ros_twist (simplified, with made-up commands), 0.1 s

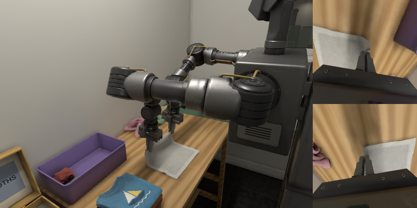R 503 -95 84, 10 0 -99, -99 3 -10, 5. L 510 109 84, 11 0 -99, 99 -3 11, 4. Base. Camera -9 794 662, 52 -77 -37, -83 -55 -4

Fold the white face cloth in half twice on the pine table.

right_twist: {linear: {x: -0.104, y: 0.006, z: 0.054}, angular: {x: -0.01, y: -0.30, z: 0.01}}
right_gripper: {position: 0.006}
left_twist: {linear: {x: -0.106, y: 0.007, z: 0.053}, angular: {x: -0.02, y: -0.30, z: 0.00}}
left_gripper: {position: 0.005}
cmd_vel: {linear: {x: 0.000, y: 0.000}, angular: {z: 0.00}}
